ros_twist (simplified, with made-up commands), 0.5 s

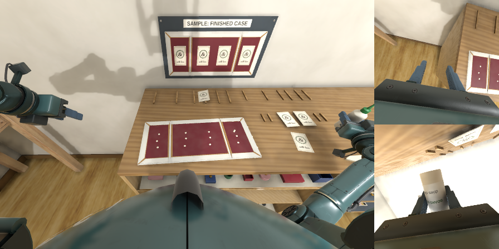R 489 -628 107, 91 -40 -9, 40 91 3, 40. L 422 375 175, 51 1 -86, 1 -100 -1, 50. Base. Head 0 48. Camera 108 0 485, 67 0 -74, 0 -100 0

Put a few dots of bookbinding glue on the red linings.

right_twist: {linear: {x: -0.004, y: -0.023, z: -0.094}, angular: {x: 0.04, y: -0.02, z: -0.03}}
right_gripper: {position: 0.030}
left_twist: {linear: {x: 0.000, y: 0.000, z: 0.000}, angular: {x: 0.00, y: 0.00, z: 0.00}}
left_gripper: {position: 0.050}
cmd_vel: {linear: {x: 0.000, y: 0.000}, angular: {z: 0.000}}
head: {pan: 0.00, tilt: 0.00}
